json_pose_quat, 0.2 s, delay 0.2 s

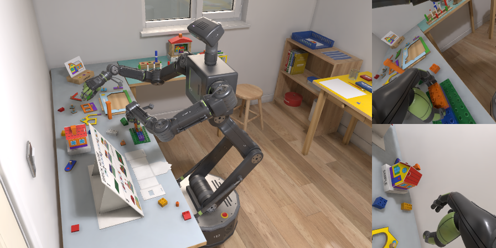R 620 -384 193, 55 -15 -82, 67 66 33, 55, tips 15 12 124, 23 82 126, 6 82 126, -10 40 66, -22 39 59. L 371 -204 50, -11 -1 -99, 3 100 -1, 58, tips 16 -10 125, 24 -84 126, 6 -83 125, -10 -43 56, -22 -42 51. Base. Camera 674 1317 1109, -31 -77 -56, -93 35 3
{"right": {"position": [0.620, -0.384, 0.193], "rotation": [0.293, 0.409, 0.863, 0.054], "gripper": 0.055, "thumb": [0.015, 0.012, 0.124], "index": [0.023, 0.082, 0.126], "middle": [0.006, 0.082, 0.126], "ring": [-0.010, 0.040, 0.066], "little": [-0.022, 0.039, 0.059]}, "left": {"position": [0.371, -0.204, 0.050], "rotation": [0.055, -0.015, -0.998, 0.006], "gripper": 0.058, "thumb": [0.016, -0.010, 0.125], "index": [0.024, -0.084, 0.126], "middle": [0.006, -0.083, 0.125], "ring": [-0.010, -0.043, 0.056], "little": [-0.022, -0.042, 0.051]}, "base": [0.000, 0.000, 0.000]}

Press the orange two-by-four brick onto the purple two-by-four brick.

{"right": {"gripper": 0.054, "ring": [-0.010, 0.040, 0.065], "little": [-0.021, 0.039, 0.060]}, "left": {"position": [0.370, -0.204, 0.038], "rotation": [0.055, -0.016, -0.998, 0.005], "gripper": 0.043, "thumb": [0.017, -0.049, 0.115], "index": [0.023, -0.065, 0.122], "middle": [0.006, -0.066, 0.121], "ring": [-0.011, -0.042, 0.056], "little": [-0.021, -0.041, 0.052]}}
